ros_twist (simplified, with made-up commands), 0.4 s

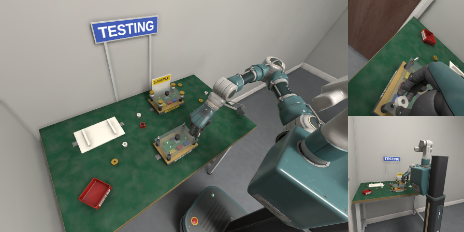R 365 8 895, 0 0 -100, 12 99 0, 13, tips 14 31 124, 24 59 126, 6 58 125, -10 43 56, -22 42 51. Base. Camera 212 425 1460, 39 -54 -75, -73 -68 12

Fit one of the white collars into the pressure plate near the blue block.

twist: {linear: {x: -0.003, y: -0.001, z: -0.003}, angular: {x: 0.00, y: 0.00, z: 0.00}}
gripper: {position: 0.000}
thumb: {thumb_x: 0.000, thumb_y: 0.000, thumb_z: 0.000}
index: {index_x: 0.000, index_y: 0.000, index_z: 0.000}
middle: {middle_x: 0.000, middle_y: 0.000, middle_z: 0.000}
ring: {ring_x: 0.000, ring_y: 0.000, ring_z: 0.000}
little: {little_x: 0.000, little_y: 0.000, little_z: 0.000}
cmd_vel: {linear: {x: 0.000, y: 0.000}, angular: {z: 0.000}}
